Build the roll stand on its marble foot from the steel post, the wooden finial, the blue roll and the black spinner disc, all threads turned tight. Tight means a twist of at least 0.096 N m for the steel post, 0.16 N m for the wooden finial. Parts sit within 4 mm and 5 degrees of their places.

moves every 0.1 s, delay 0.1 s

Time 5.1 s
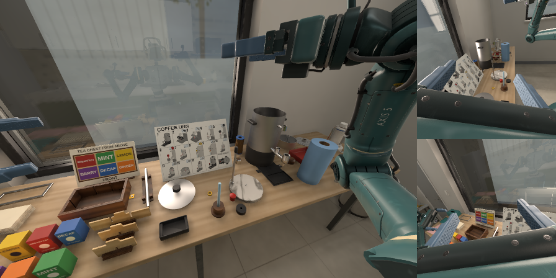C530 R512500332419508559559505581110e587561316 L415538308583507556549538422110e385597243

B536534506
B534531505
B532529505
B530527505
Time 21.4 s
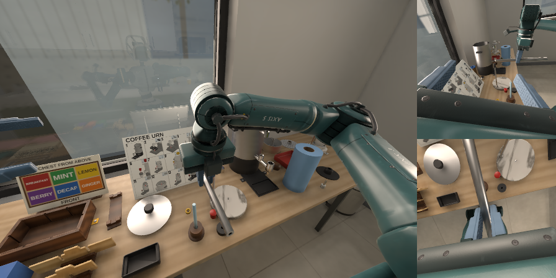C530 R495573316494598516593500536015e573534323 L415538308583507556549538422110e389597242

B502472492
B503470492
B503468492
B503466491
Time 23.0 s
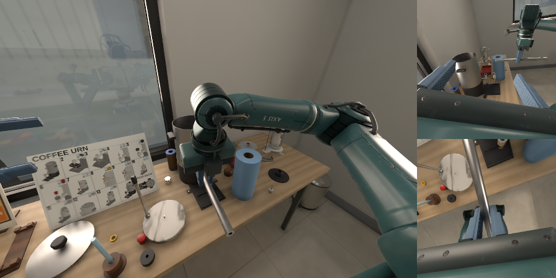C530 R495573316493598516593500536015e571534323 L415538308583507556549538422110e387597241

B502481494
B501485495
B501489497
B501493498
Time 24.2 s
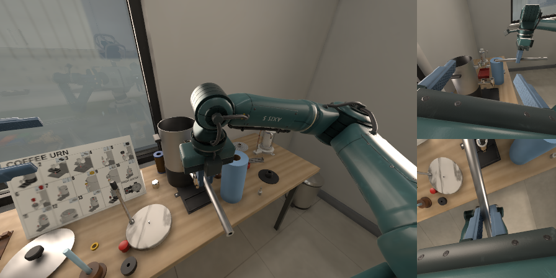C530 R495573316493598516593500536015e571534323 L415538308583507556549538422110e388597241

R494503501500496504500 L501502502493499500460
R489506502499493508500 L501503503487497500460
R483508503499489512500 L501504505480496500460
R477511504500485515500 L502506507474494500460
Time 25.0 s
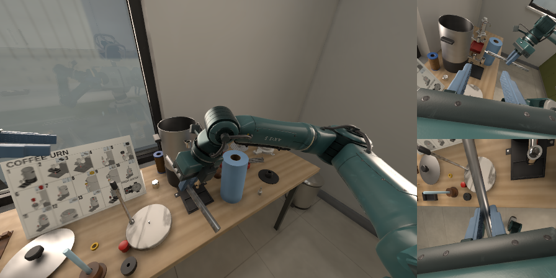C530 R478582319451587506566532568015e578551322 L417543313573545551564482425047e375578241

R471513505506483523500 L501508508467483502500e492469514
R471512505507484523500 L501508507469481502500
R472512505508486523500 L501508507471480503500e497470515
R472512505510487523500 L500508507472478504500e497467513
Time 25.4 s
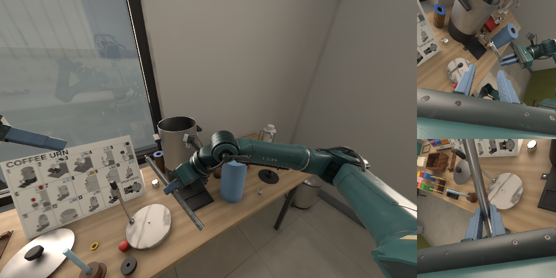C530 R466587320427568500538542583015e581562319 L417546316560567542579458455041e372568246

R472512504511488524500 L500508506473476505500e498464512
R473511504511489524500 L500508506475475506500e499464510
R473511504512490524500 L499508506476473507500e502463512
R475510504512492523500e484542484 L498508505479474507500e504467511
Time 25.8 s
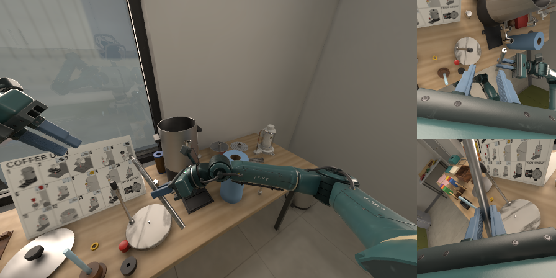C530 R453592322406534492505533594015e579579314 L417550319537589527590459512041e372549252

R476510505512494522500e476557471 L499507505482475508500e506469511
R477509505512496522500e466564459 L499507505483474509500e508468511
R477510504513497522500e458558455 L498509505484472510500e510468512
R480509504512499520500 L495513504486474511500e510474510
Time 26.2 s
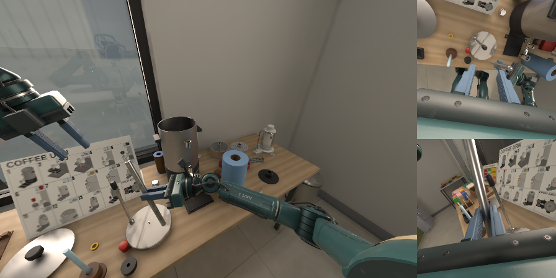C530 R442597325401503489489515598015e564605298 L416554322516598512580480556041e375535257

R483508503510499518500 L492517501489477510500e507478504
R488505502508500513500 L488522496492482508500e501486496
R492503501505501508500 L484525490495488506500e495499491
R496501500503500504500 L483524486497494503500e490508486
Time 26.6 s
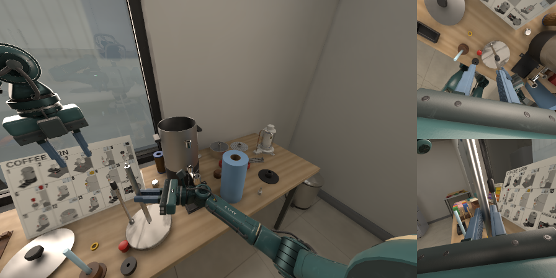C530 R437599326402484488487502599015e553613288 L412562321502600501564498577041e377529257

L483522485
R500500500500500500500 L486516486
R500500500 L490509489500500500500
L495504494
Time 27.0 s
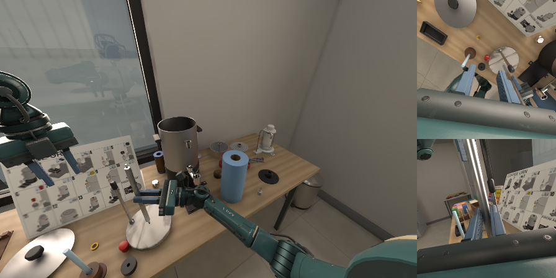C530 R437600326402483488488500599015e550613287 L406570314500600500561500579041e372533250

hold
hold
R500502502
R499504503
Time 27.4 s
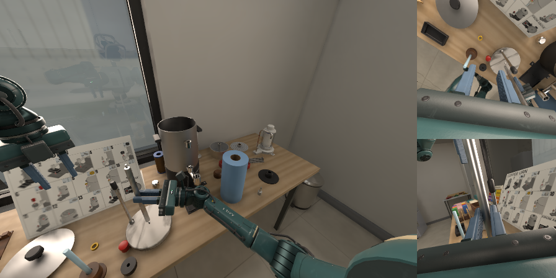C530 R437600326402483488487500599015e550613287 L405571314500600500561500579041e371534249

R498507504
R498508504
R499507502
R499504501
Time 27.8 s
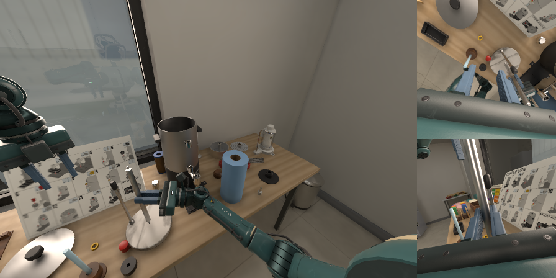C530 R436603328402482488487500599015e548613287 L405571314500600500561500579041e371534249

R500503500
hold
R500500500
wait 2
R500501500
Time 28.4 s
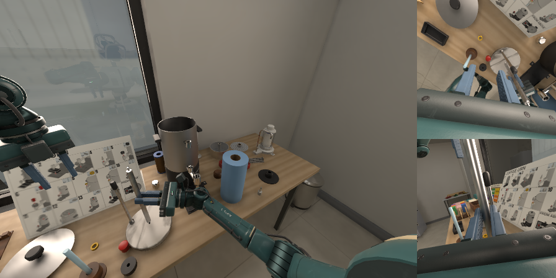C530 R436604328402483488487500599015e548614287 L405571314500600500561500579041e371534249

R499503500
R499506500
R500506500
R500506500
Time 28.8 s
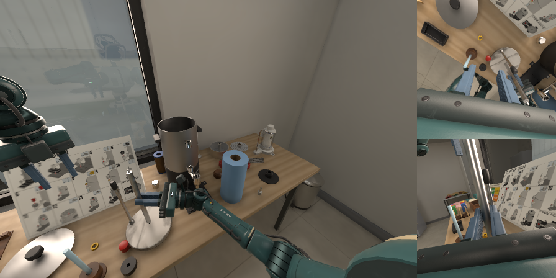C530 R436606328402483488488500599015e547614286 L405571314500600500561500579041e371534249

R500505500
R500505500
R500504500
R499504500
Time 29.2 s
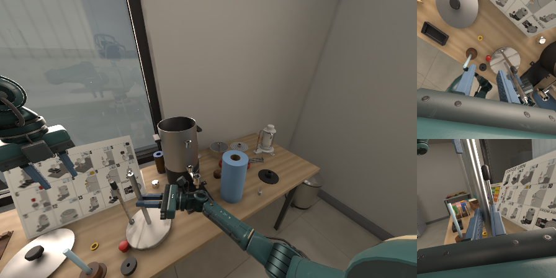C530 R436608328402482488487500599015e546614286 L405571314500600500561500579041e371534249

hold
hold
R499503500
hold
hold
R500500500500500500500
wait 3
R499500500500500500529
hold
hold
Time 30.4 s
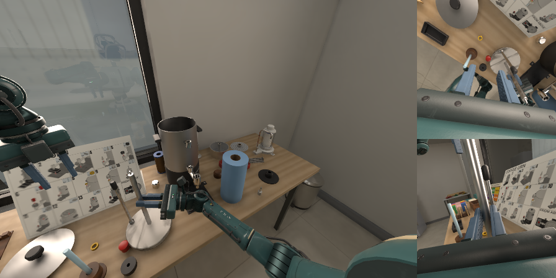C530 R436608328402482488487500599016e547614285 L405571314500600500561500579041e371534249

hold
hold
hold
R502501500
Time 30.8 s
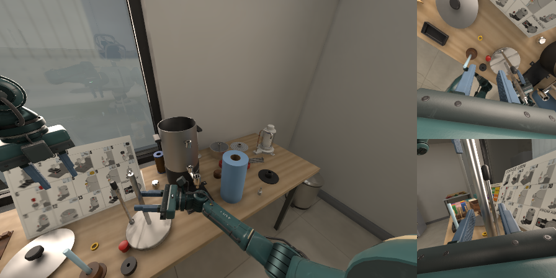C530 R436608328402482488487500599044e546614285 L405571314500600500561500579041e371534249

R506502501
R512502502500500499500
R521501503
R528501503
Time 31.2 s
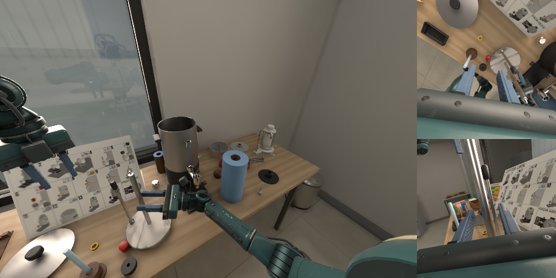C530 R438608328402482488487500599044e549614285 L405571314500600500561500579041e371534249

R531500503
R527499503
R519499502
R511499501
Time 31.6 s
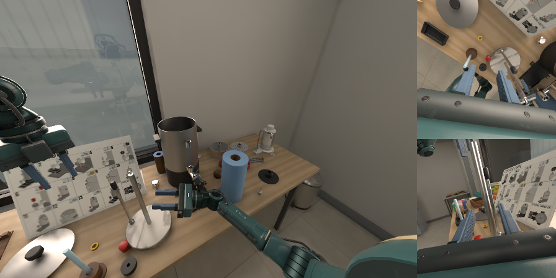C530 R451608330402483488488500599044e559615284 L405571314500600500561500579041e371534249

R505500501
hold
hold
hold
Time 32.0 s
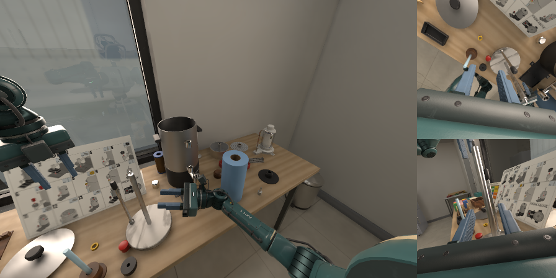C530 R454608330402483488487500599044e561615284 L405571314500600500561500579041e371534249

L504500501
L509500503
L518500506
L526500509
L535501512
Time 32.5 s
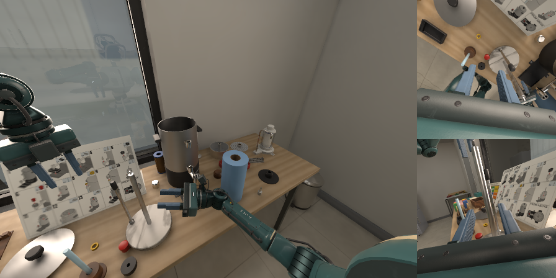C530 R454608330402483488487500599044e561615284 L409571315500600500561500579041e373533251

L541502514
L543503515
L543503515
L537504513
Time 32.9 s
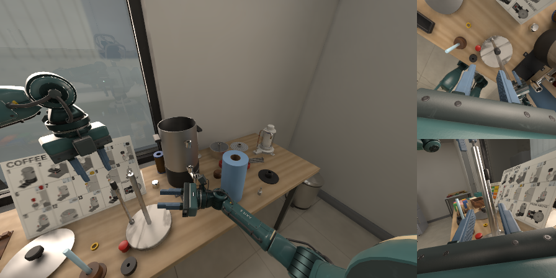C530 R454608330402483488487500599044e561615284 L426572321500600500561500579041e380532263

L529504510
L519503506
L512501504
hold
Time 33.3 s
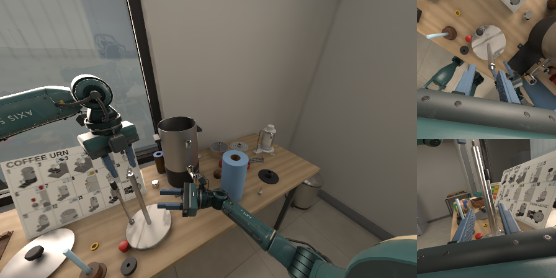C530 R454608330402483488487500599044e561615284 L439573325500600500561501579041e387531272

hold
L500500500
hold
L500501500500500500488
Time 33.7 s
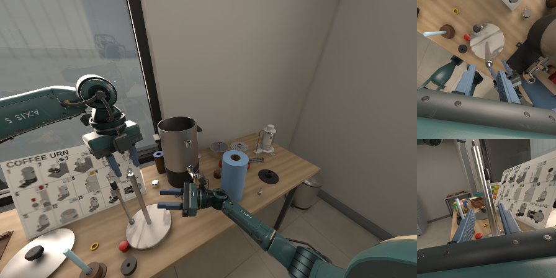C530 R454608330402483488487500599044e561615284 L440573326500600500561500579041e388531273

L500504501
L499507502
L499512503501500500500
L498517504
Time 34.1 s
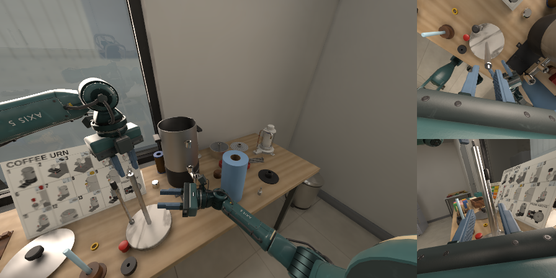C530 R454608330402483488487500599044e561615284 L440576327500600500561500579029e388533273

L499519503e499505500
L499516502
L500511501
L500507500
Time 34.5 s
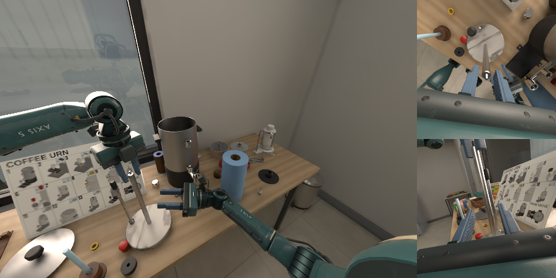C530 R454608330402483488487500599044e561615284 L440582328500600501561500579029e388534273

L500504500
hold
hold
L500499500500500500480
hold
